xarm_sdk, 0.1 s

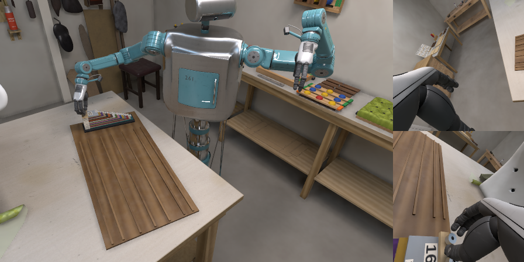R 239 -587 137, -1 0 -100, 100 9 -1, 26, tips 15 26 124, 24 67 125, 6 67 125. L 314 411 510, 0 0 -100, -100 0 0, 96, tips 15 12 123, 21 -106 124, 4 -106 125. Base. Camera 1312 241 937, -79 -15 -59, -23 97 5
right.set_servo_cartesian([239.3, -586.9, 136.7, -179.6, 0.2, 95.2])
right.set_gripper_position(230)
right.move_thumb(14.9, 25.9, 124.4)
right.move_index(23.7, 66.6, 124.9)
right.move_middle(6.4, 67.3, 125.4)
left.set_servo_cartesian([314.5, 411.1, 510.3, 180.0, -0.2, -90.0])
left.set_gripper_position(850)
left.move_thumb(15.1, 12.0, 123.1)
left.move_index(21.2, -105.7, 124.2)
left.move_middle(4.1, -106.2, 125.3)
base.move(0.0, 0.0, 0.0)

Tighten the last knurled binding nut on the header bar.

right.set_servo_cartesian([240.4, -585.9, 136.7, -179.8, -0.3, 120.2])
right.set_gripper_position(229)
right.move_thumb(14.9, 25.2, 124.2)
right.move_index(23.7, 66.5, 124.9)
right.move_middle(6.3, 67.3, 124.8)
left.set_servo_cartesian([314.5, 411.2, 509.9, 179.9, -0.2, -90.0])
